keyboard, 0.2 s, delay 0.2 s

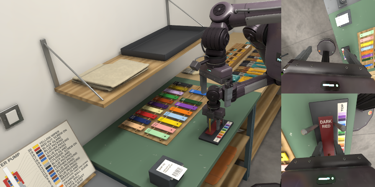R 291 870 1161, 0 100 0, 79 0 -62, 39. L 203 463 790, 0 100 0, -45 0 89, 110. Base. Camera 909, -6 47 88, 99 13 0

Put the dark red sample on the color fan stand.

R> d1 x10
